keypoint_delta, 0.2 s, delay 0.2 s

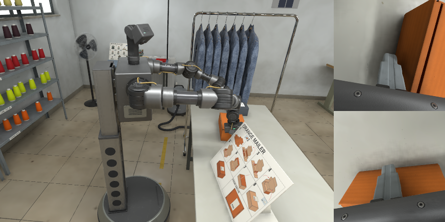R 448 754 1104, 24 96 14, -96 21 19, 0. L 494 756 1402, 28 93 -24, -16 -21 -97, 0. Base. Camera 795, 1 45 89, 100 -2 0

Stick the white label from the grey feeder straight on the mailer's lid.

R498435487500499502500499502 L502436513501500499501500499 B500500500
